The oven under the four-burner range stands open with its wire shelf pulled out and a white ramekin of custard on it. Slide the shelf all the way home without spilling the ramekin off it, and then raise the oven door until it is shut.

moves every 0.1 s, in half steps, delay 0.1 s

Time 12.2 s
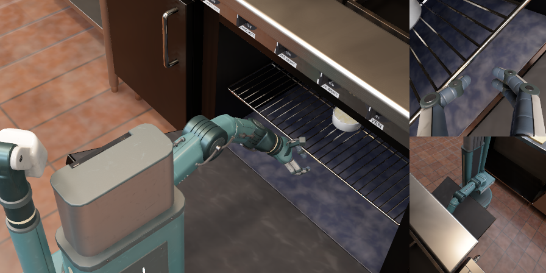C547 R579854557574565515497525403031t500481620i510526623m490526623e505784514

Rt500481503
Rt500480503
R503500501t500479503
R502500499t500478503
R500500500t500478502
R498500501t500478502
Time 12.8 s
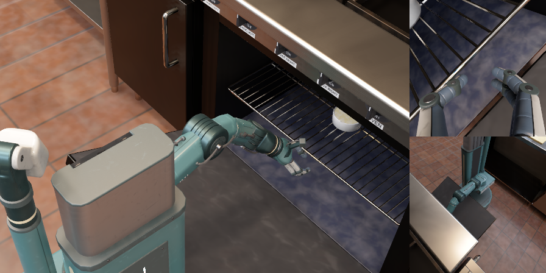C547 R579854556574565515498525403034t500477622i510525623m490525623e505783514

R497500499498504501500t500478501
Rt500479501
R496500501
R496498501
R494498502
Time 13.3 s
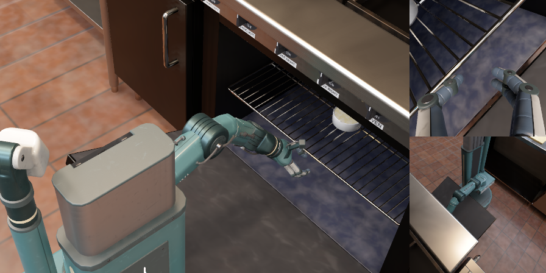C547 R579854555574566514497525403040t500471623i510525623m490525623e505782514

R494498502t500485499
R494498500t500484498i500503500m500503500
R473504507490502501500t500477496i500512500m500512500
R441512518478502503500t500469493i500520500m500520500
R415514518470498506500t500466490i500525500m500525500
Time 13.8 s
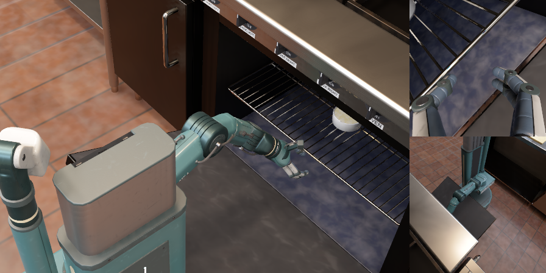C547 R575855556574567510496519402064t500453622i510531623m490531623e501782517

R406510509468496505500t500484499i500524501m500524501
R402500503469494502500t500497503i500515500m500515500
R399490502471492501500t500506506i500511499m500511499
R399480500471490501500t500506504
R398476498473490501500t500504502
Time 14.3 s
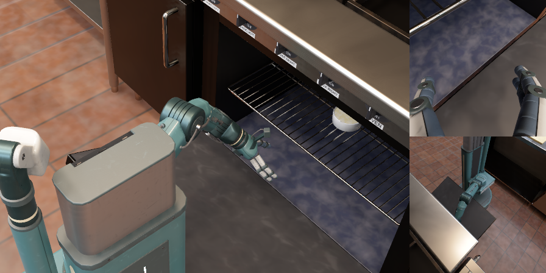C547 R549856559572569496502492400106t500434621i510559623m490559623e486775525

R396470497473490501500
R397466495473490501500
R396464493475488500500
R396462491477486501500
R397460488477486501500
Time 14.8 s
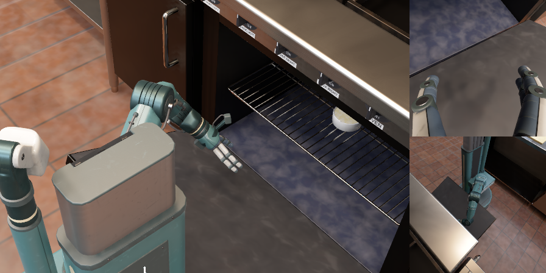C547 R521847558573568488514468406106t500437622i510561623m490561623e467764528

R398458486478486499500
R399458483478486499500
R400458479480486498500
R399458477481484500500
R399460475481482500500e439468474
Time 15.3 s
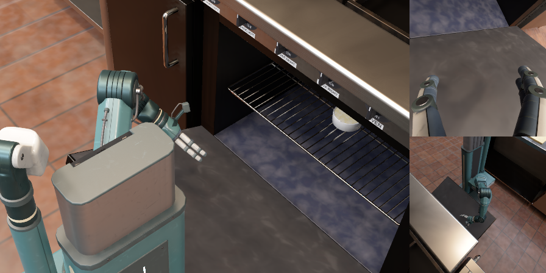C547 R491835553575565486528450418106t500437622i510561623m490561623e447754524

R400460472482482498500
R403460469482482498500
R402462467483482499500
R402464466485480499500
R403468463485480499500
